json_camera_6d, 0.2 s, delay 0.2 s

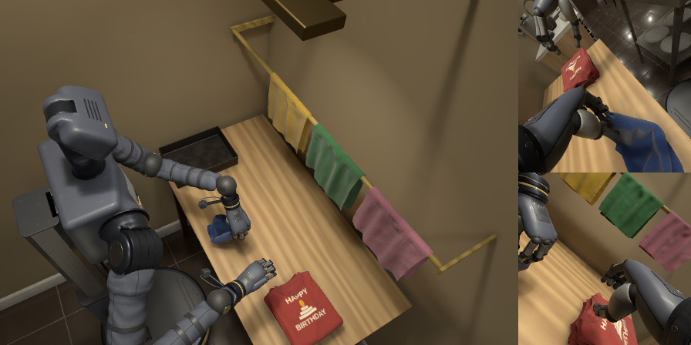R 4 339 1297, 33 25 91, 65 -76 -3, 44, tips 15 17 124, 21 76 125, 4 76 125, -13 76 122, -28 79 110. L -95 235 1471, -8 53 85, -48 -77 43, 0, tips 17 -42 123, 22 -57 126, 4 -57 125, -12 -52 122, -27 -54 109. Base. Camera 2248, 4 -59 -81
{"right": {"position": [0.004, 0.339, 1.297], "rotation": [-0.683, -0.605, 0.409, 0.653, -0.757, -0.030], "gripper": 0.044, "thumb": [0.015, 0.017, 0.124], "index": [0.021, 0.076, 0.125], "middle": [0.004, 0.076, 0.125], "ring": [-0.013, 0.076, 0.122], "little": [-0.028, 0.079, 0.110]}, "left": {"position": [-0.095, 0.235, 1.471], "rotation": [-0.874, 0.368, -0.317, -0.478, -0.766, 0.430], "gripper": 0.000, "thumb": [0.017, -0.042, 0.123], "index": [0.022, -0.057, 0.126], "middle": [0.004, -0.057, 0.125], "ring": [-0.012, -0.052, 0.122], "little": [-0.027, -0.054, 0.109]}, "base": [0.000, 0.000, 0.000]}

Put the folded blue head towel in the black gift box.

{"right": {"position": [0.004, 0.339, 1.297], "rotation": [-0.683, -0.606, 0.409, 0.653, -0.757, -0.030], "gripper": 0.044, "thumb": [0.015, 0.017, 0.124], "index": [0.021, 0.075, 0.125], "middle": [0.004, 0.076, 0.125], "ring": [-0.013, 0.076, 0.122], "little": [-0.028, 0.079, 0.110]}, "left": {"position": [-0.083, 0.269, 1.476], "rotation": [-0.874, 0.370, -0.316, -0.477, -0.779, 0.408], "gripper": 0.000, "thumb": [0.017, -0.053, 0.118], "index": [0.021, -0.048, 0.122], "middle": [0.004, -0.054, 0.124], "ring": [-0.012, -0.052, 0.122], "little": [-0.027, -0.054, 0.109]}, "base": [0.000, 0.000, 0.000]}
